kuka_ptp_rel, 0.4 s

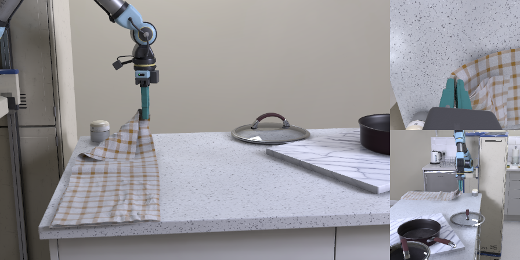R joints 8 32 17 106 -12 44 23, 672 -88 106, 0 1 -100, -13 -99 -1, 3. Torso joints 737. Camera 839 -1785 477, -1 97 -24, 100 1 -1

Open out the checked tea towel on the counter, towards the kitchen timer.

PTP_REL {A1 -5.69, A2 6.87, A3 -2.21, A4 -2.39, A5 -1.49, A6 -4.44, A7 6.39}
GRIP(4.9)
